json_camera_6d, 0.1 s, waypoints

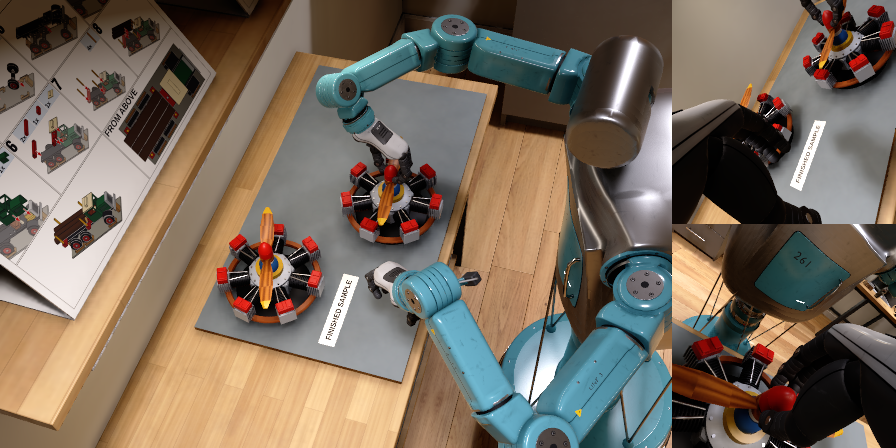R 113 -109 1640, 7 58 81, 84 41 -36, 21, tips 15 29 124, 22 65 125, 4 65 125. L 106 141 1392, 7 59 80, 59 62 -51, 63, tips 15 -8 124, 21 -86 125, 4 -86 126. Base. Camera 1427, -7 -59 -81
{"right": {"position": [0.113, -0.109, 1.640], "rotation": [0.541, -0.703, 0.462, 0.838, 0.406, -0.364], "gripper": 0.021, "thumb": [0.015, 0.029, 0.124], "index": [0.022, 0.065, 0.125], "middle": [0.004, 0.065, 0.125]}, "left": {"position": [0.106, 0.141, 1.392], "rotation": [0.801, -0.515, 0.306, 0.594, 0.620, -0.512], "gripper": 0.063, "thumb": [0.015, -0.008, 0.124], "index": [0.021, -0.086, 0.125], "middle": [0.004, -0.086, 0.126]}, "base": [0.000, 0.000, 0.000]}

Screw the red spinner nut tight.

{"right": {"position": [0.113, -0.110, 1.641], "rotation": [0.704, -0.603, 0.377, 0.707, 0.541, -0.455], "gripper": 0.005, "thumb": [0.016, 0.039, 0.121], "index": [0.020, 0.057, 0.123], "middle": [0.004, 0.061, 0.124]}, "left": {"position": [0.107, 0.140, 1.393], "rotation": [0.803, -0.511, 0.305, 0.591, 0.622, -0.513], "gripper": 0.064, "thumb": [0.015, -0.007, 0.124], "index": [0.021, -0.085, 0.125], "middle": [0.004, -0.086, 0.126]}, "base": [0.000, 0.000, 0.000]}
